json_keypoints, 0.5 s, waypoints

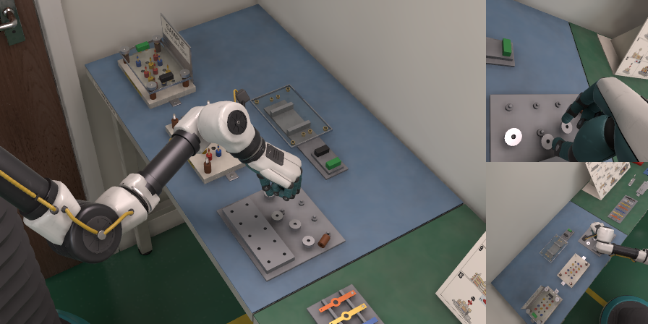R 448 -521 82, 0 1 -100, 42 -91 0, 11, tips 15 28 124, 15 65 126, 7 44 74, -10 40 66, -21 39 59. Base. Camera -352 -929 1145, 58 36 -74, 52 -85 -1
{"arm": {"points": [447.2, -521.9, 202.4, 441.2, -507.0, 82.4, 454.3, -535.3, 82.3], "thumb": [15.0, 28.3, 124.1], "index": [15.1, 65.4, 125.7], "middle": [6.5, 43.5, 73.9], "ring": [-9.9, 39.9, 65.8], "little": [-21.4, 38.9, 59.5]}, "base": [0.0, 0.0, 0.000]}

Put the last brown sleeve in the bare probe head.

{"arm": {"points": [436.3, -627.6, 193.2, 436.6, -612.3, 73.2, 436.1, -643.6, 73.3], "thumb": [14.8, 28.1, 124.1], "index": [14.9, 65.2, 125.7], "middle": [6.3, 43.7, 73.3], "ring": [-10.0, 39.7, 65.8], "little": [-21.2, 38.9, 59.5]}, "base": [0.2, 0.0, 0.000]}
